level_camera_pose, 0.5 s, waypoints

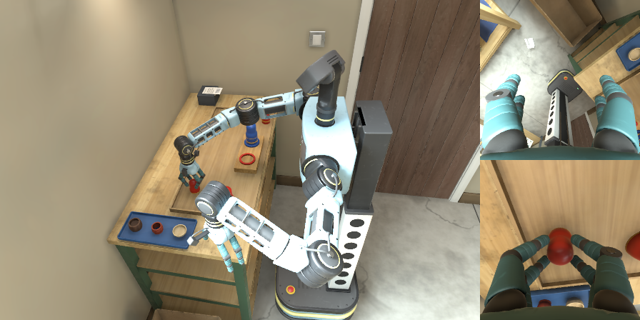R -292 1077 1025, 0 100 0, 94 0 -35, 30, tips 19 -22 131, 19 23 131, -19 24 131, -19 -23 131. L -111 829 521, 0 100 0, -59 0 81, 112, tips 19 66 131, 19 -66 131, -19 -66 131, -19 66 131. Base. Camera 1139, -5 68 73, 100 7 0
R427769506500600500594500465030t500500500i500500500m500500500r500500500 L472707380500600500441500581112t500500500i500500500m500500500r500500500 B500500500

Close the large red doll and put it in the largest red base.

R427770506500600500594500465006t500507499i500492500m500492500r500508500
